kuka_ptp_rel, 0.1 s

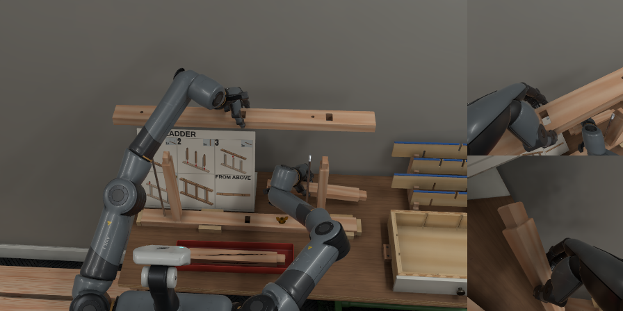R joints 81 57 -99 79 47 -56 52, 744 -338 93, 1 -50 -87, 100 1 1, 38, tips 17 19 124, 26 73 125, 6 74 125, -14 42 57. L joints 125 20 -70 24 -85 82 -139, 639 -133 531, 0 -31 -95, -100 0 0, 51, tips 17 -18 123, 27 -86 125, 6 -86 124, -14 -43 56. Torso joints 523. Base. Camera -588 -267 1692, 68 9 -73, 8 -100 -5

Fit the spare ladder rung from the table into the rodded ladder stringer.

R: PTP_REL {A1 1.06, A2 1.14, A3 1.86, A4 1.07, A5 2.65, A6 -0.22, A7 -1.62}
R: GRIP(23.1)
R: SET_thumb({thumb_x -0.5, thumb_y -1.0, thumb_z 0.5})
R: SET_middle({middle_x 0.0, middle_y 1.0, middle_z 0.1})
L: GRIP(36.3)
